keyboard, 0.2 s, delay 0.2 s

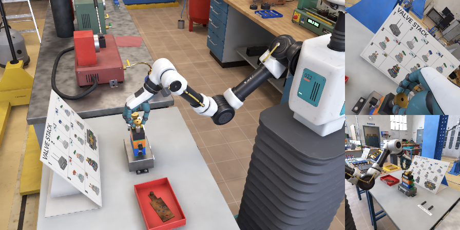R -116 689 928, 0 100 0, -96 0 -26, 23, tips 16 29 124, 24 66 125, 6 68 125, -10 42 56, -22 41 51. Base. Camera 1725, 1 58 82, 100 -2 0

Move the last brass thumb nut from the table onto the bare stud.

> f3 x15
